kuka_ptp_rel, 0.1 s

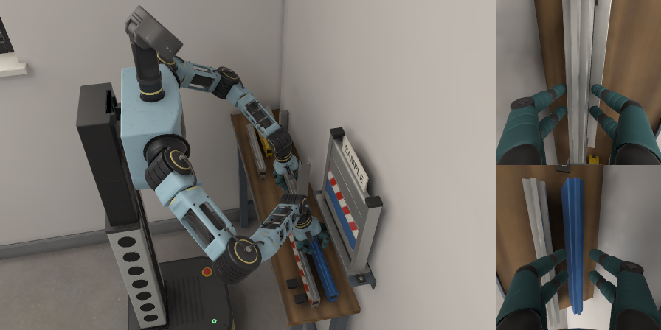R joints 48 58 -77 108 43 -63 58, 485 -239 88, 36 1 -93, 93 1 36, 30, tips 19 -23 131, 19 23 131, -19 23 131, -19 -23 131. L joints 57 26 -88 88 47 -72 68, 489 79 50, 23 1 -97, -97 0 -23, 35, tips 19 26 131, 19 -26 131, -19 -26 131, -19 26 131. Torso joints 761. Base. Camera 125 -1087 1309, 12 71 -69, 98 -19 -1

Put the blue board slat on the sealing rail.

R: PTP_REL {A1 0.00, A2 -0.93, A3 -0.10, A4 -2.51, A5 1.50, A6 0.30, A7 -1.84}
R: GRIP(30.4)
L: GRIP(35.7)
